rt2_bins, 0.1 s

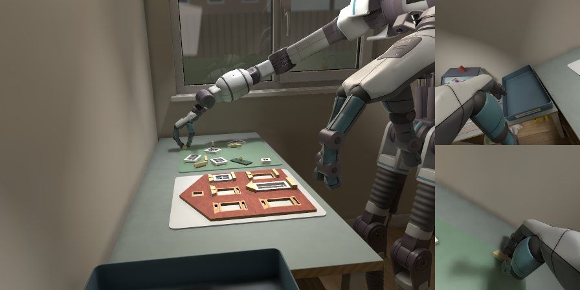R 710 -675 31, 0 0 -100, 95 -31 0, 11, tips 21 43 153, 30 75 155, 5 73 155. L 673 483 282, 0 0 -100, -100 0 0, 119, tips 21 13 152, 30 -130 154, 6 -130 154. Base. Camera 977 780 418, -28 -92 -26, -95 30 -5

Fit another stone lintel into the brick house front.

0 128 132 136 128 128 132 255 128 128 128 128 128 128 128 128 128 128 128 128 128 128 128 0 128 128 128 128 128 128 128 128 128 128 128 128
